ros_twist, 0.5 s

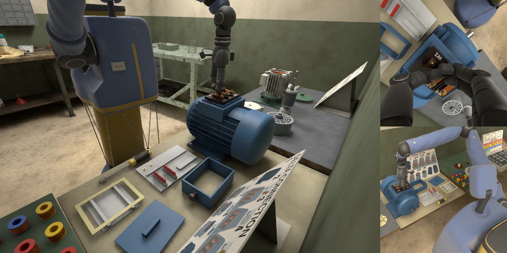R 651 170 266, 0 0 -100, -76 65 0, 0, tips 0 -12 159, 15 -1 156, -15 13 162. Camera 1155 -418 534, -65 57 -51, 65 76 2

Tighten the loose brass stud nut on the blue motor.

twist: {linear: {x: -0.002, y: 0.005, z: 0.000}, angular: {x: 0.01, y: -0.01, z: -0.82}}
gripper: {position: 0.000}
thumb: {thumb_x: 0.000, thumb_y: 0.000, thumb_z: 0.000}
index: {index_x: 0.000, index_y: 0.000, index_z: 0.000}
middle: {middle_x: 0.000, middle_y: 0.000, middle_z: 0.000}
